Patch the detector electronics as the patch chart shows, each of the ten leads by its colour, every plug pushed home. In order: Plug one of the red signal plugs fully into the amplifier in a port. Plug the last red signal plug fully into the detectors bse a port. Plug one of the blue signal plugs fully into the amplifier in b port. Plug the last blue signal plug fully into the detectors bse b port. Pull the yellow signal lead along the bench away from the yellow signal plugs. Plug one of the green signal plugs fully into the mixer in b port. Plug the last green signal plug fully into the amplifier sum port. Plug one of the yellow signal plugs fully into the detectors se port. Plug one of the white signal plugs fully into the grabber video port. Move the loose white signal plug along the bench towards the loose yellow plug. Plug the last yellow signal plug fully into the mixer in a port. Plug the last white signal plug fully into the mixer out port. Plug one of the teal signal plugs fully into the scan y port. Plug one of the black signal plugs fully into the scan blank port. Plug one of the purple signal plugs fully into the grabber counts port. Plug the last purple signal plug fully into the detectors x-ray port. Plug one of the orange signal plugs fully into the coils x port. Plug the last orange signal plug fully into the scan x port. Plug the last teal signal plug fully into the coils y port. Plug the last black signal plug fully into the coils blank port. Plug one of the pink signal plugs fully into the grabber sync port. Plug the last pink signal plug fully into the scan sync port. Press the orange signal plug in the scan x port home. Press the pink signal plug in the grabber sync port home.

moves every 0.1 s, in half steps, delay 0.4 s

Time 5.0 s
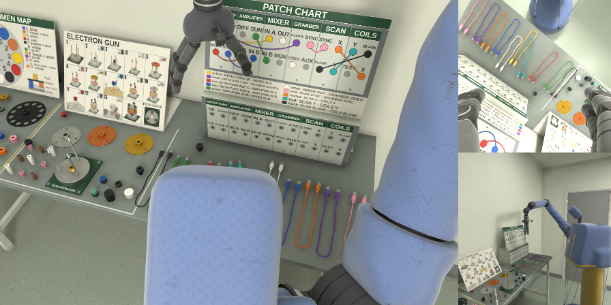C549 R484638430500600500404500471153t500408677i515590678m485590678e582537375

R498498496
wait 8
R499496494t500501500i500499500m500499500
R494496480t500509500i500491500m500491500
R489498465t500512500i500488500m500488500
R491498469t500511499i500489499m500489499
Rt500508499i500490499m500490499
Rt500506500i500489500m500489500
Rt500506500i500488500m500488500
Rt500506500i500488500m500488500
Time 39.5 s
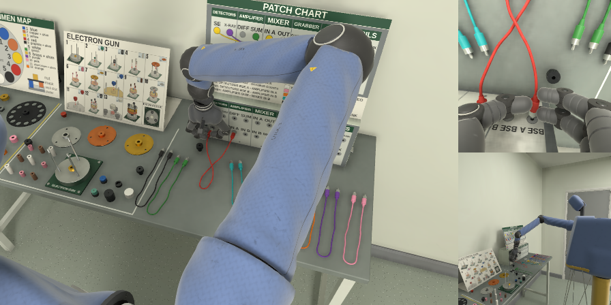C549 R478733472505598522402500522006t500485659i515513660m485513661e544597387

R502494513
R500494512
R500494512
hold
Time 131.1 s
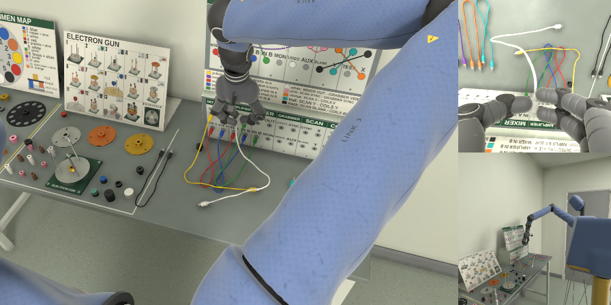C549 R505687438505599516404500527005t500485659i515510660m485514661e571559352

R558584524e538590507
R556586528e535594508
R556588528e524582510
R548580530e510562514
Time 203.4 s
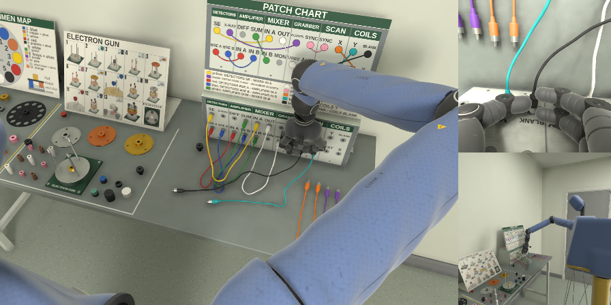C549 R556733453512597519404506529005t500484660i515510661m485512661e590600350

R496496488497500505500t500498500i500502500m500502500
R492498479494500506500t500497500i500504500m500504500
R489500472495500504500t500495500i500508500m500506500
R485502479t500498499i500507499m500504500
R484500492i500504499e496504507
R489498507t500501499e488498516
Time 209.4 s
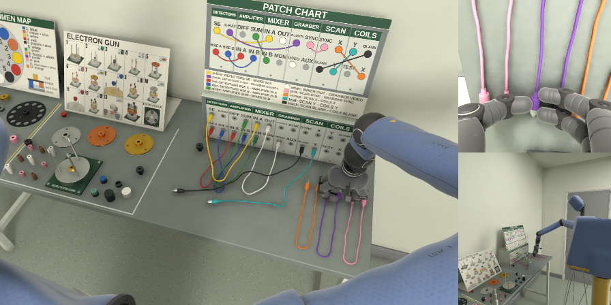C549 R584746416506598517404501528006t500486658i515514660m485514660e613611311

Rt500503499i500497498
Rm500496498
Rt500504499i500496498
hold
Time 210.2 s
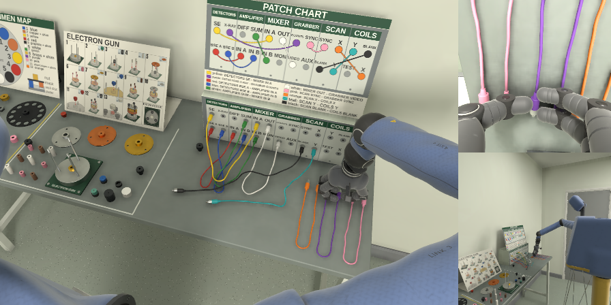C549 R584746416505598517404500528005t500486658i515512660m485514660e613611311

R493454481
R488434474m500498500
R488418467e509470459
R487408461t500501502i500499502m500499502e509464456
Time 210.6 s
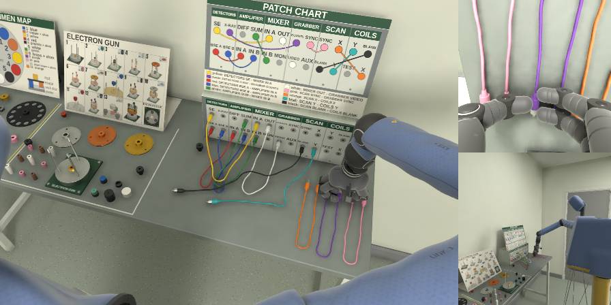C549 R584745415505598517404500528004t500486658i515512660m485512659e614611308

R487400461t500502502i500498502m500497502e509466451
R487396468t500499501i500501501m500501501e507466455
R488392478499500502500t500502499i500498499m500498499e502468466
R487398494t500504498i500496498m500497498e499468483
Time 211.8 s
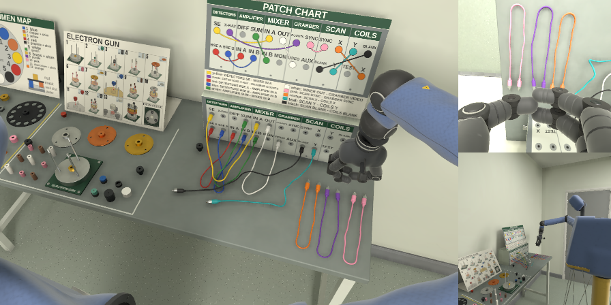C549 R579705404504598517404499528000t500492657i515506659m485507659e617596291

R513574548499490497500e490522550
R509566527501492498500e494522532
R502534508
R498510499503498499500
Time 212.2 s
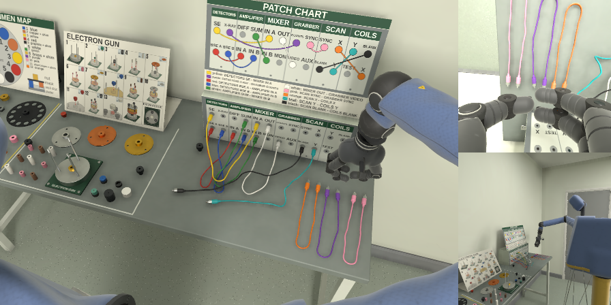C549 R581711410503598517403499525004t500486658i515512660m485512660e616598298

hold
hold
hold
hold
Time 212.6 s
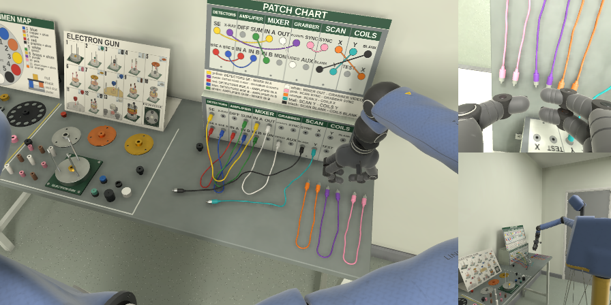C549 R584725417503599516402500520014t500481659i515517660m485517660e614602306

hold
R498496499
hold
hold
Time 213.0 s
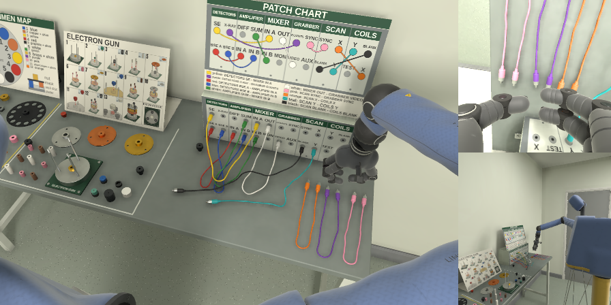C549 R584725417503598517402500519014t500481659i515517660m485517660e614602306

R500518493500508500500
R498542487502514501500
R500564486501518503500
R499572490501518503500e501538510
R497566493e499530513
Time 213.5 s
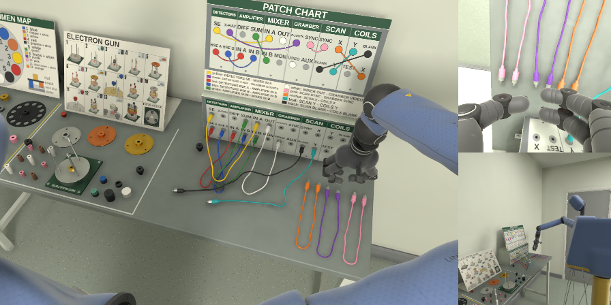C549 R584725417503598517402500519014t500481659i515517660m485517660e614602306

R495550497
R497532498501502498500
R499526497
R501516498
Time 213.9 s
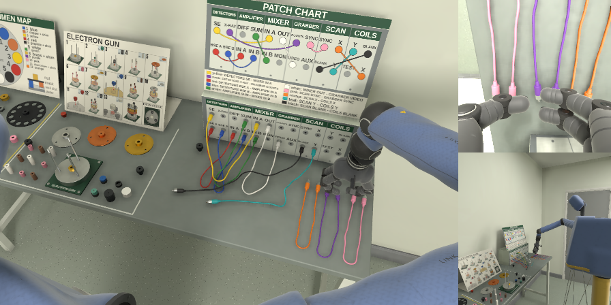C549 R584739415504599517405498531014t500481659i515517660m485517660e614608307

R504506498
hold
hold
Rt500499501
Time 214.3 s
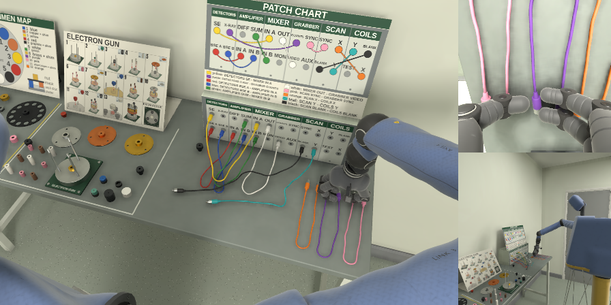C549 R584746415505598517405499533013t500482658i515517660m485517660e614612309

hold
R498498499
Rt500505500i500495500m500496500
hold
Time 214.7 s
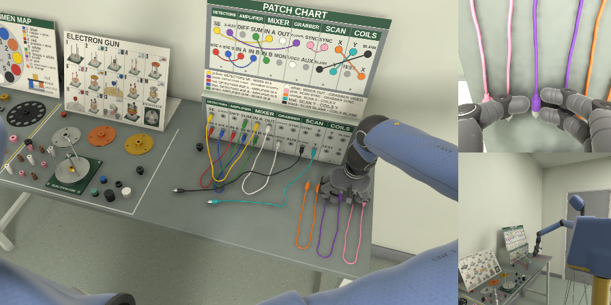C549 R585747415505598517405499533013t500481658i515517660m485517660e614612309

Rt500505500i500495500m500495500
Rt500504500i500495500m500496500
Rt500498500i500495500m500500499
Rt500500499i500499500m500499499
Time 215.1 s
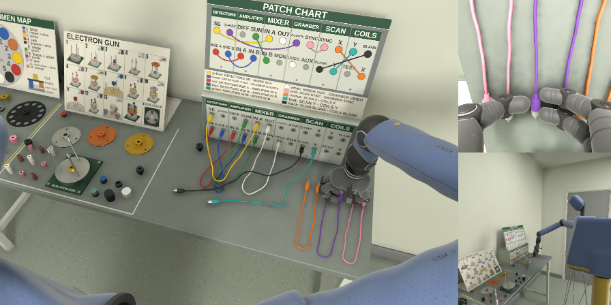C549 R585747415505598517405499533010t500484658i515515660m485515660e614612309

Rt500502499i500499499m500497499
Rt500504498i500499498m500496499
Ri500498499
Rt500505498
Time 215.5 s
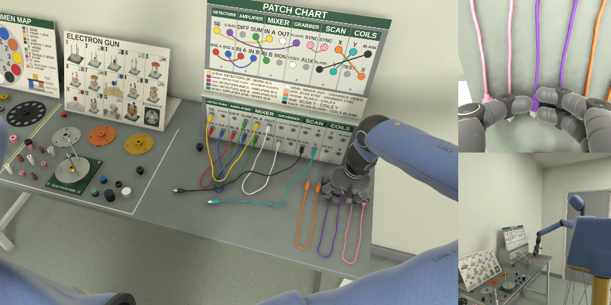C549 R585747415505598517405499533006t500484659i515510660m485514660e614612309

Ri500497499m500495498
hold
hold
R498492496
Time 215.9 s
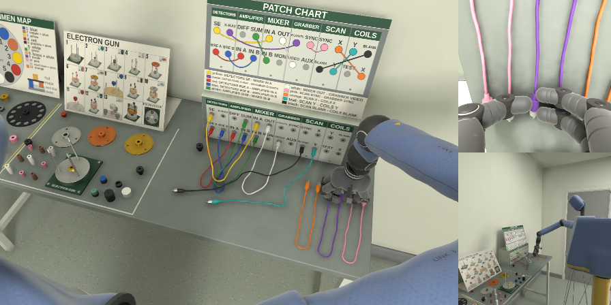C549 R585747415505598517405499533005t500485659i515511660m485514660e614612309

R495484492
R494468487
R496452481
R496434472e510476461
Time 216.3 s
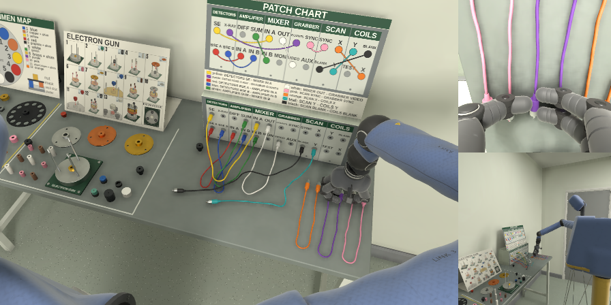C549 R585747414505598517405499533005t500485659i515511660m485514661e614612308

R493420465e509470459
R491406461e510468450
R491400461499500502500e508472449
R493392465e506472452
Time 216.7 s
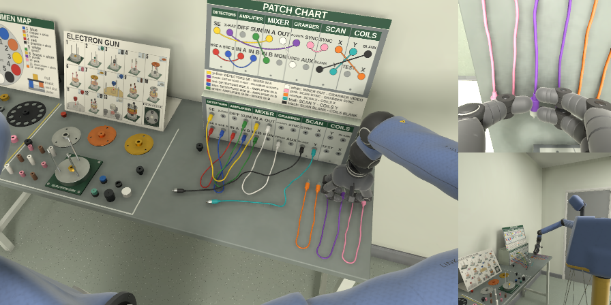C549 R585738411505598517405499533005t500485659i515511660m485514661e616609302

R491388476e503464462
R492390495
R490392515497500501500
R490394539499502502500
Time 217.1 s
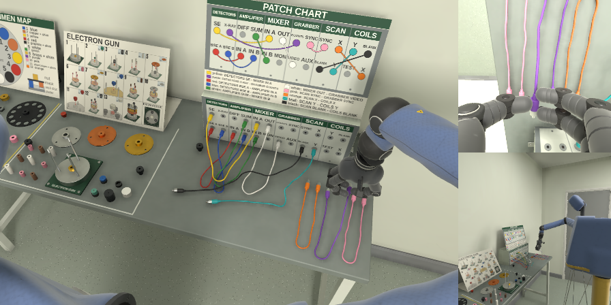C549 R584721404504598518405498533005t500485659i515511660m485514661e617604294

R488402556e482452543
R489412571499500502500e471432562
R491420579499500502500e464426569
R492418577499502502500e464438565
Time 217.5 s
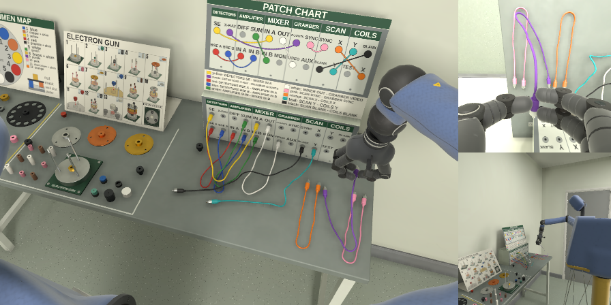C549 R582696405503598518406497533005t500485659i515511660m485514661e617595290

R492412570
R491406563e464444551
R493402552e460432538
R494392541502502501500e461432528
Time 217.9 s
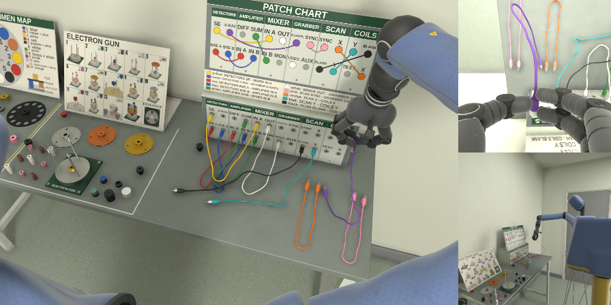C549 R581679421502598517406496534005t500485659i515511660m485514661e610580303

R493392526e464434516
R496404514e467436508
R498426503e475452503
R498458499e487480502
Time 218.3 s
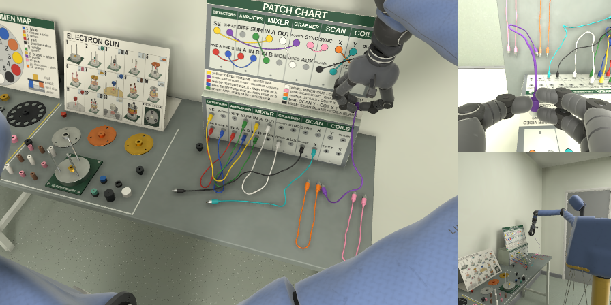C549 R580659433501598518406495534005t500485659i515511660m485514661e602567311

R498484499
hold
hold
hold
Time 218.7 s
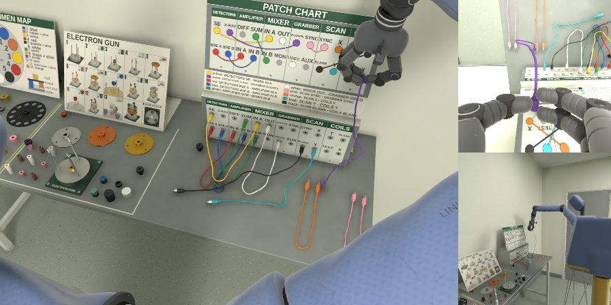C549 R580644435501598518406494535005t500485659i515511660m485514661e597557311

hold
R495494497
R493494496
hold
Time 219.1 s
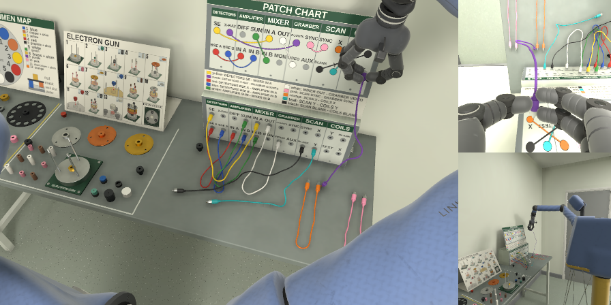C549 R580644435501598518406495535005t500485659i515511660m485514661e596556311

hold
hold
R489464498e490482501
R482432496e473450495
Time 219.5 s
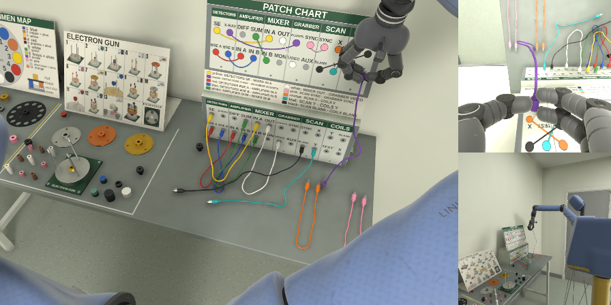C549 R579643435501598518406495535005t500485659i515511660m485514661e596556311

R471418494500500500500e468444494
R463432491e475462499
R456450491e483478504
R451466491e488486504
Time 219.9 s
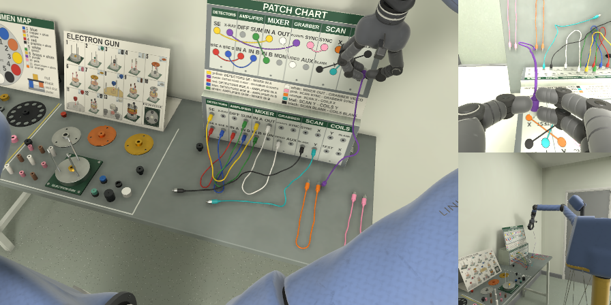C549 R578637435501598518406494535005t500485659i515511660m485514661e594550310

R443482490e486484503
R430492487e477470500
R420496485e478472501
R412494483e485482505
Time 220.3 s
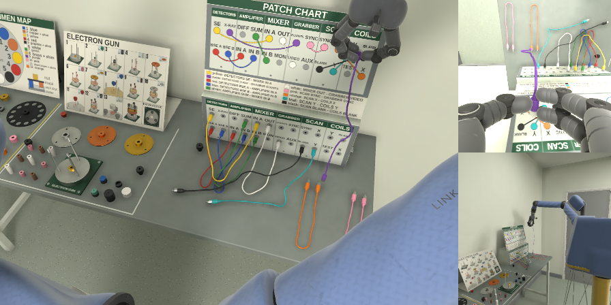C549 R570626433501598518406494535005t500485659i515511660m485514661e589543309

R405496483e488492511
R400498483e486492515
R396498482e484492518
R396496482e482490522
